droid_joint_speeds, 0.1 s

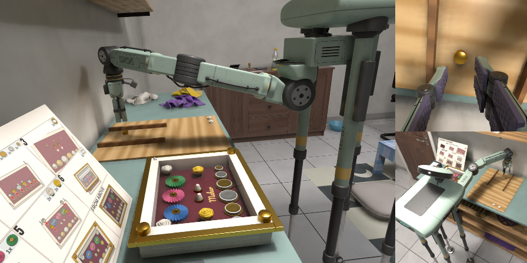R joints -4 106 96 46 -107 -97 -50, 859 -222 89, -2 0 -100, -13 99 0, 35. Torso joints 569. Base. Camera 621 828 383, -7 -93 -35, -99 9 -5

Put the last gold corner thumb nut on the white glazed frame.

[-0.01, -0.06, 0.00, 0.03, 0.04, 0.05, -0.02, 0.71, 0.000, 0.000, 0.000, 0.00]
